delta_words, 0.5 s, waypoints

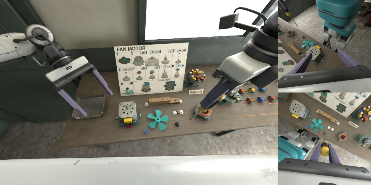R 223 270 162, 0 100 0, 90 0 43, 28. L -165 343 202, 51 75 -43, -65 0 -76, 112. Base. Head -1 54. Camera 1354, 0 81 59, 100 0 0

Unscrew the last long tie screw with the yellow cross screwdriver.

R right 1 tipaway 0 close 28 L right 34 down 18 away 17 tipaway 21 cw 25 tipleft 15 close 4 B500500500
